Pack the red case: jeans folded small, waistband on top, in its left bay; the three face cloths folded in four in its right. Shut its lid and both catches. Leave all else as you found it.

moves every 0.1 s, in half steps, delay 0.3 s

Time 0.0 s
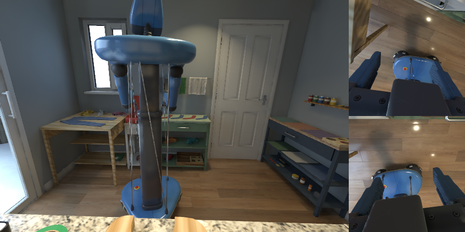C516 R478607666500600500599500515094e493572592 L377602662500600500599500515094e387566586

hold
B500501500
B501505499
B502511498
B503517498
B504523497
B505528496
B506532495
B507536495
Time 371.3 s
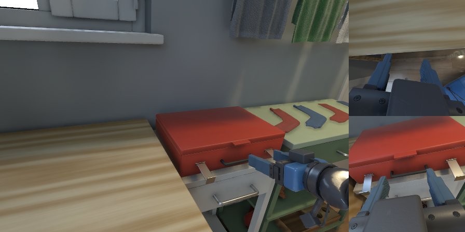C524 R562575357468531590594500533071e619556234 L467558233468581549595529515055e538557165

R545508510500500500492
R564520518
R575530523500500500486
R574538525
R569544523500500500492
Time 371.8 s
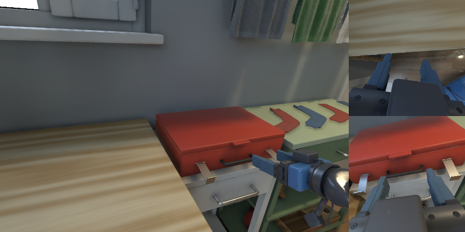C524 R569577359468531589594500534071e618556233 L467558233468581549595529515055e538557165

R563552522
R556558523500500500495
R543554520
R530546515
R515526507
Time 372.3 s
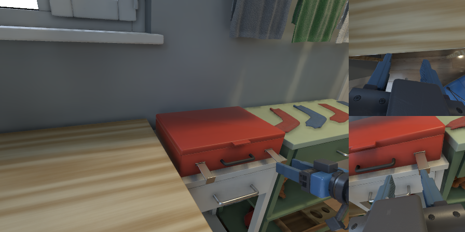C524 R588589365468531589594501534045e615557235 L467558233468581549595529515055e538557165

hold
hold
hold
hold
hold
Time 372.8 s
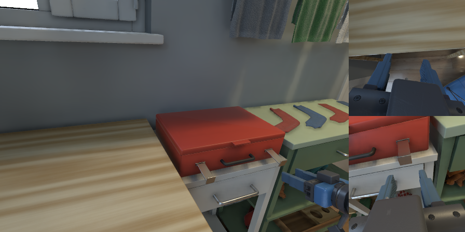C524 R593597368468531589594500534045e614557239 L467558233468581549595529515055e538557165

R498502500
hold
hold
hold
R495510513502500500460
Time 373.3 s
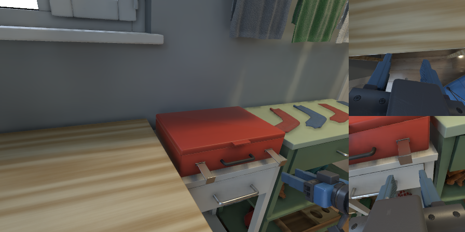C524 R593597368468531589594500534045e614557239 L467558233468581549595529515055e538557165

R490520526500500500460
R486522536500500500460
R486516538500500500462
R488506536
R489494530
R492478519
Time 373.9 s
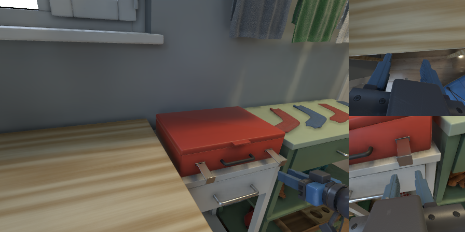C524 R590601374468531590594500534016e614557247 L467558233468581549595529515055e538557165

R496466509
R499458504
R500460502
R499464504
R498466508
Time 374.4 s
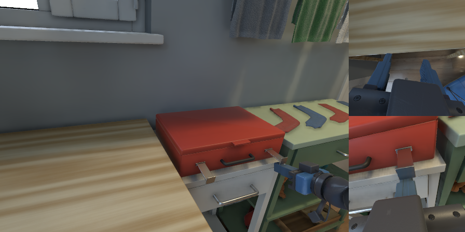C524 R588596380468531590594500534000e614557250 L467558233468581549595529515055e538557165

R495466511
R495468515
R492472519
R491476521
R493482521
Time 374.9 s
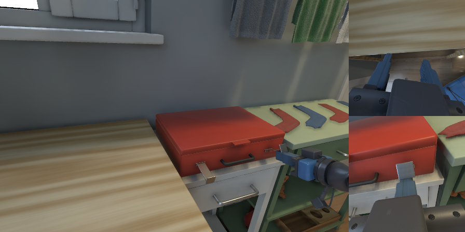C524 R588587382468531589594500534000e613557251 L467558233468581549595529515055e538557165

R494486519
R494490517
R495494513
R496496509
hold
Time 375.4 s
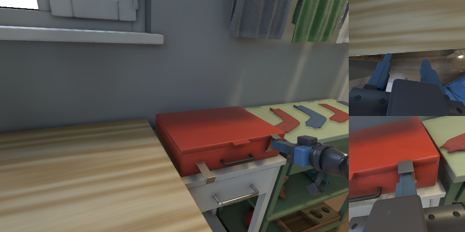C524 R586582387468531590594500534000e613556256 L467558233468581549595529515055e538557165

hold
hold
hold
R499498506
R496498507
R496498509
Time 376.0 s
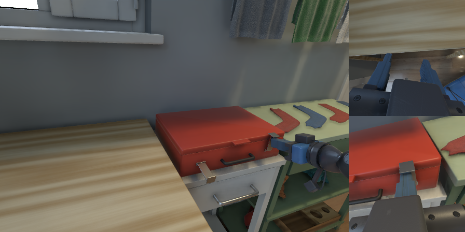C524 R585581388468531589594500534000e613556256 L467558233468581549595529515055e538557165

R496498509
hold
hold
R499500504
hold
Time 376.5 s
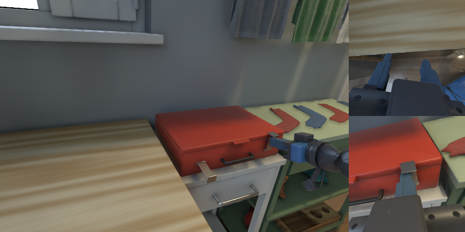C524 R585581389468531589594500534000e612556257 L467558233468581549595529515055e538557165

R500500500
R503502478
R503504449
R486504423
R464504412
R447506417
R434508430
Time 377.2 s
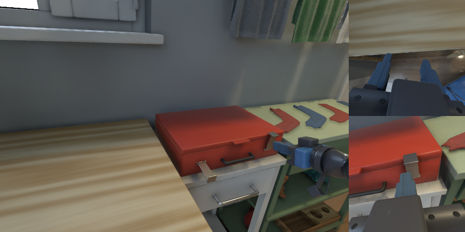C524 R584582379468531589594500534000e613557248 L467558234468581549595529515055e538557165

R427510443500500500500
R423512450
R426512457
R436510465
R452508477
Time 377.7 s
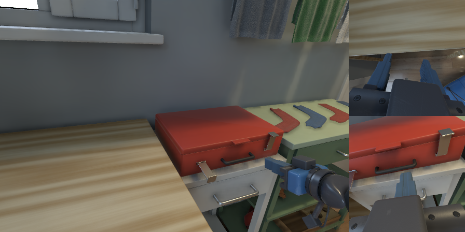C524 R568584362468531590594500533000e616557236 L467558233468581549595529515055e538557165

R474504490
hold
hold
hold
hold
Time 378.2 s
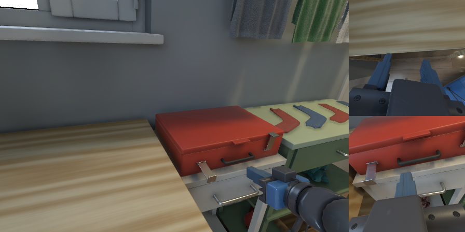C524 R555586356468531590594500533000e618557237 L467558233468581549595529515055e538557165

hold
R502500500
hold
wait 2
R483506492
R465514484
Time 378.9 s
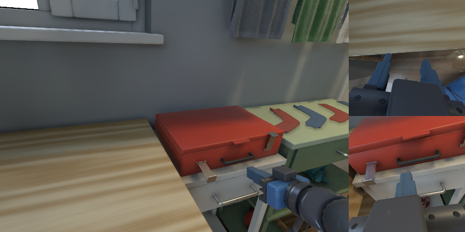C524 R555586356468531590594500534000e618557237 L467558233468581549595529515055e538557165

R447524478
R436532474
R428538474
R428542482
R438544505
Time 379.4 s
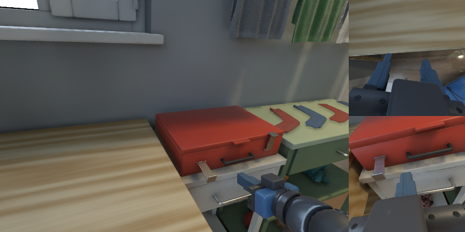C524 R545591351468531590594500533000e616557241 L467558233468581549595529515055e538557165

R453540527
R469522538
R484502537
R492480525
R496464509
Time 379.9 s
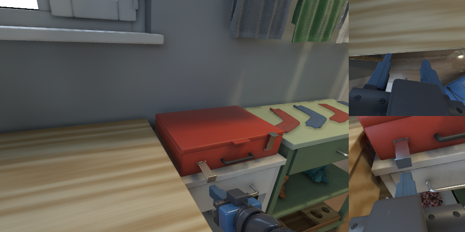C524 R530601354468531590594500533000e604556251 L467558233468581549595529515055e538557165

R500458502
R500462500
R499466504
R498466508
R495466513
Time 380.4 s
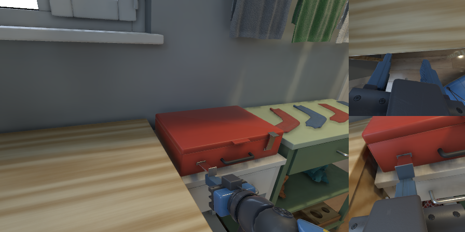C524 R529593358468531589594500534000e604556252 L467558233468581549595529515055e538557165

R494468517
R494472519
R494478517
R494482517
R495486515
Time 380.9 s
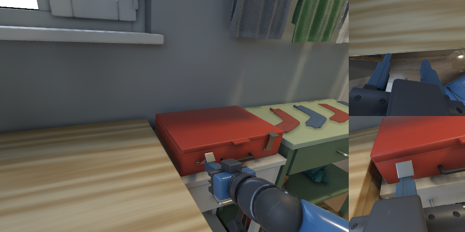C524 R528585361468531589594500534000e603556254 L467558233468581549595529515055e538557165

R495490511
R496494507
hold
R500498502
hold
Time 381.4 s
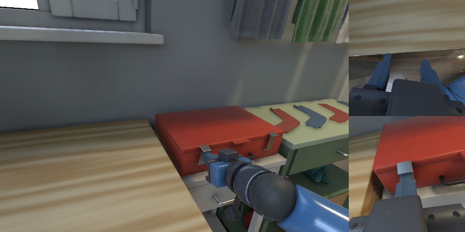C524 R526581365468531589594500534000e601555256 L467558233468581549595529515055e538557165

hold
hold
hold
R499500504
R496498507
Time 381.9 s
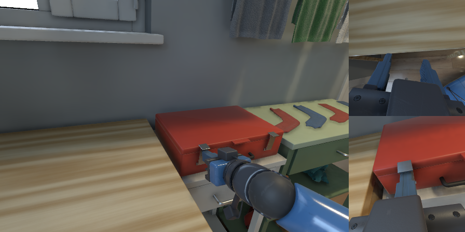C524 R526581365468531590594500534000e601555256 L467558233468581549595529515055e538557165

R496498507
R496498507
hold
hold
hold
hold
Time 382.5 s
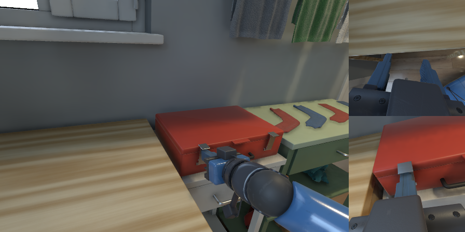C524 R526581366468531590594500534000e600555257 L467558233468581549595529515055e538557165

hold
hold
R496500507
hold
R496500509
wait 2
R499500506
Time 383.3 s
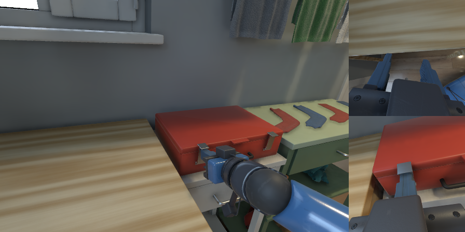C524 R525581367468531590594500534000e599554258 L467558233468581549595529515055e538557165

hold
hold
R505496485498500500500
R511492470493500496500
R510486474483500492500
R505474489474502490500
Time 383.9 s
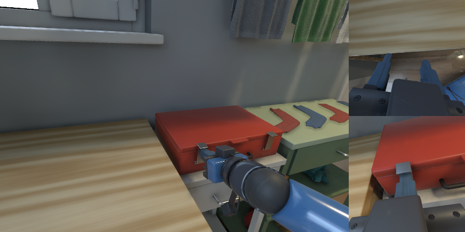C524 R526581366468531589594500534000e600555257 L467558233468581549595529515055e538557165

R501466496468500489500
R497462497466500488500
R495466505466500488500
R493472515466500486500
R490482525466500486500
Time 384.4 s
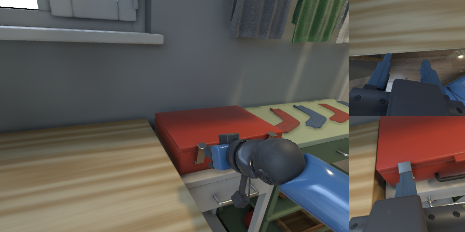C524 R527574363472555579594500533000e598554259 L467558233468581549595529515055e538557165

R486492534466500488500
R486506534472500490500
R490516528479500491500
R495512515489500495500
hold
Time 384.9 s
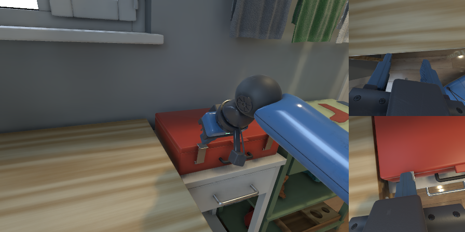C524 R524570370479579558594500533000e585545276 L467558233468581549595529515055e538557165

hold
hold
hold
R500506502
R500512502
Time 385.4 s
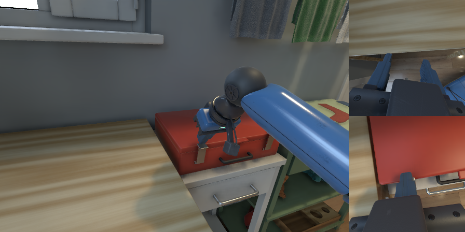C524 R523572371481582554594500534000e583543280 L467558233468581549595529515055e538557165

R500512502
R499510504
R499512506
R498514508
R498516508
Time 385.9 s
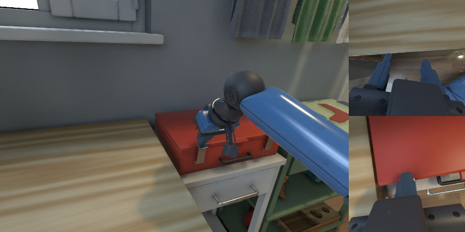C524 R523573372481582554594500533000e583543280 L467558233468581549595529515055e538557165

hold
hold
R498516508
R498518510
R497520512
R498522510
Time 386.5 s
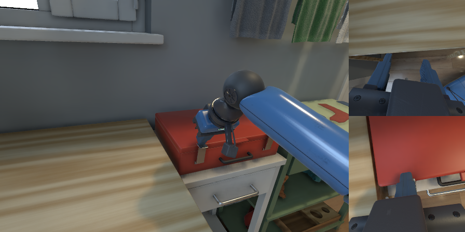C524 R523573372481582555594500533000e583543280 L467558233468581549595529515055e538557165

R498522508
hold
hold
R502502498
R510482492
